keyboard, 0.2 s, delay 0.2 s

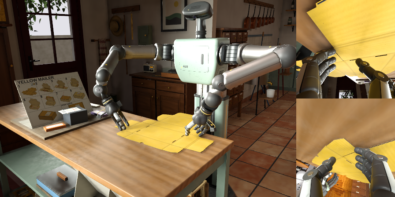R -145 473 1240, 52 84 -19, -11 28 95, 50, tips 0 -35 145, 23 31 147, 0 33 147, -23 33 147. L 216 479 1149, -29 85 44, -87 -5 -48, 50, tips 0 35 145, 23 -33 146, 0 -33 146, -23 -33 146. Base. Camera 510, -1 25 97, 100 3 0

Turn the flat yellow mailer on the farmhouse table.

R> a3 r18 s5 k1 q1 x1 index 0 1 -2 L> d14 r27 w12 i1 e4 j4 x27 thumb 0 -15 -4 index 0 9 -2 middle 0 8 -2 ring 0 8 -2
